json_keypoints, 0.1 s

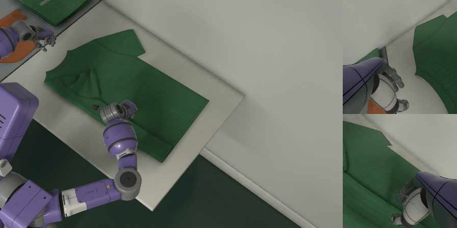R 632 -152 868, 0 0 -100, 100 0 0, 26, tips 15 26 124, 21 67 125, 4 67 125, -12 68 122. L 722 346 872, 0 0 -100, -100 0 0, 27, tips 15 -26 125, 21 -68 126, 4 -67 125, -12 -69 122. Base. Camera -122 -673 2507, 47 19 -86, 55 -83 11
{"right": {"points": [632.1, -152.2, 988.0, 609.6, -152.3, 867.9, 655.4, -152.1, 868.0], "thumb": [15.1, 26.5, 124.4], "index": [20.8, 67.2, 125.5], "middle": [4.0, 67.4, 124.8], "ring": [-12.5, 67.8, 121.7]}, "left": {"points": [722.2, 345.9, 992.4, 699.0, 345.6, 872.3, 745.7, 345.5, 872.4], "thumb": [14.9, -25.8, 124.6], "index": [21.2, -67.5, 125.6], "middle": [3.9, -67.5, 125.1], "ring": [-12.2, -68.6, 121.7]}, "base": [0.0, 0.0, 0.000]}

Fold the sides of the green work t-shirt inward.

{"right": {"points": [633.4, -153.3, 987.2, 610.5, -153.3, 867.1, 656.9, -153.1, 867.2], "thumb": [15.2, 25.8, 124.8], "index": [20.8, 67.5, 125.5], "middle": [4.0, 68.0, 124.8], "ring": [-12.5, 68.5, 121.7]}, "left": {"points": [723.3, 344.8, 992.0, 700.1, 344.6, 872.0, 746.6, 344.6, 872.0], "thumb": [14.8, -25.9, 124.5], "index": [21.3, -67.9, 125.6], "middle": [4.4, -68.2, 125.2]}, "base": [13.9, -9.9, 0.000]}
